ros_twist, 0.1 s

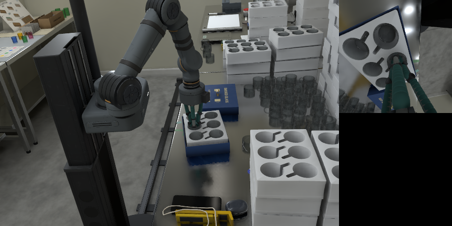R 333 91 48, -1 -1 -100, -89 -45 1, 18. Base. Camera 376 -1042 796, -11 86 -50, 99 6 -11

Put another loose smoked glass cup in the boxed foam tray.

twist: {linear: {x: 0.000, y: -0.001, z: -0.018}, angular: {x: 0.00, y: 0.00, z: 0.00}}
gripper: {position: 0.009}
cmd_vel: {linear: {x: 0.000, y: 0.000}, angular: {z: 0.00}}
